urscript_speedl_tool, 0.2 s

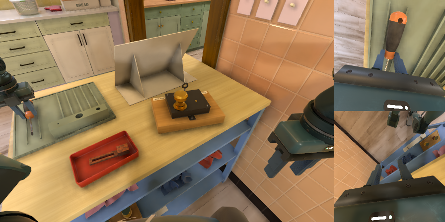R 235 301 160, -1 100 -1, -100 -1 -9, 46. L -538 426 457, -3 100 5, 83 0 55, 26. Base. Head 19 42. Camera 467, 0 67 74, 100 0 0

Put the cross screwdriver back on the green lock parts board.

speedl(in_tool([0.000, 0.000, 0.000, 0.00, 0.00, 0.00]), a=5) # right
rq_move(149) # right
speedl(in_tool([-0.007, -0.006, 0.021, 0.00, 0.00, 0.00]), a=5) # left
rq_move(255) # left
set_base([0.000, 0.000, 0.00])
set_head([0.00, 0.00])
